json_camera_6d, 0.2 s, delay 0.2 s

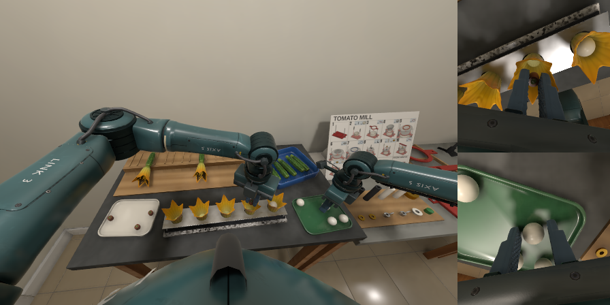R 350 189 547, -1 75 67, 76 -42 49, 34. L 72 148 475, -1 75 67, 87 33 -37, 14. Base. Head 0 42. Camera 528, 0 -74 -67
{"right": {"position": [0.350, 0.189, 0.547], "rotation": [-0.645, -0.513, 0.566, 0.764, -0.424, 0.486], "gripper": 0.034}, "left": {"position": [0.072, 0.148, 0.475], "rotation": [0.497, -0.576, 0.650, 0.868, 0.334, -0.368], "gripper": 0.014}, "base": [0.000, 0.000, 0.000], "head": [-0.002, 0.734]}

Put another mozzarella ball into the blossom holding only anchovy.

{"right": {"position": [0.350, 0.189, 0.547], "rotation": [-0.645, -0.514, 0.566, 0.764, -0.424, 0.485], "gripper": 0.027}, "left": {"position": [0.072, 0.148, 0.475], "rotation": [0.497, -0.576, 0.649, 0.868, 0.334, -0.368], "gripper": 0.018}, "base": [0.000, 0.000, 0.000], "head": [-0.002, 0.734]}
